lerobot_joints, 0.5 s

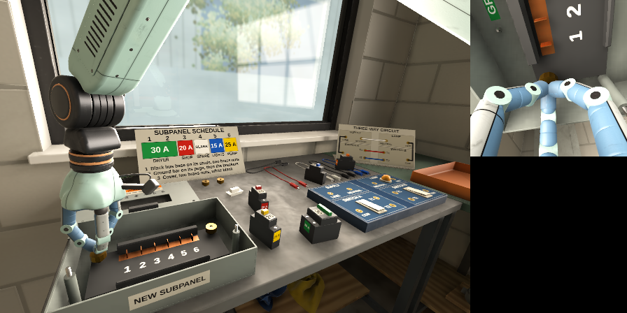R joints -37 41 89 -2 40 -101, 426 359 49, 0 8 -100, -76 65 5, 0, tips 0 -8 145, 6 4 144, -6 3 144. Torso joints 275. Base. Camera 33 279 330, 86 -41 -30, -42 -91 5
{"j1.pos": -37.1, "j2.pos": 41.0, "j3.pos": 89.5, "j4.pos": -1.6, "j5.pos": 40.5, "j6.pos": -101.4, "grip.pos": 0, "thumb_x.pos": 0.0, "thumb_y.pos": -8.0, "thumb_z.pos": 144.5, "index_x.pos": 6.4, "index_y.pos": 3.6, "index_z.pos": 143.9, "middle_x.pos": -6.2, "middle_y.pos": 3.3, "middle_z.pos": 144.1, "t1.pos": 274.7, "forward.pos": 0.0, "left.pos": 0.0, "turn_left.pos": 0.0}

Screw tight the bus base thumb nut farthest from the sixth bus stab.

{"j1.pos": -37.0, "j2.pos": 41.6, "j3.pos": 89.1, "j4.pos": -1.5, "j5.pos": 40.5, "j6.pos": -166.2, "grip.pos": 5, "thumb_x.pos": 0.0, "thumb_y.pos": -11.1, "thumb_z.pos": 147.3, "index_x.pos": 9.5, "index_y.pos": 5.0, "index_z.pos": 146.8, "middle_x.pos": -10.0, "middle_y.pos": 5.8, "middle_z.pos": 147.1, "t1.pos": 274.7, "forward.pos": 0.0, "left.pos": 0.0, "turn_left.pos": 0.0}
